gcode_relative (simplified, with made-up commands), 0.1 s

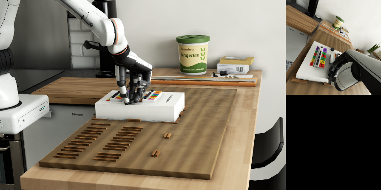R 575 31 99, -3 0 -100, 34 94 -1, 16, tips 21 49 176, 34 88 177, 8 86 177, -14 58 85, -30 57 77. Base. Camera 1034 -1577 544, -24 94 -25, 97 24 -4

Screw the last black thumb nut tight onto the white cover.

G91 G1 X-0.6 Y0.2 Z0.0 A-0.1 B0.1 C-9.6 S1.7
M100 (ring) -0.5 0.3 -1.1
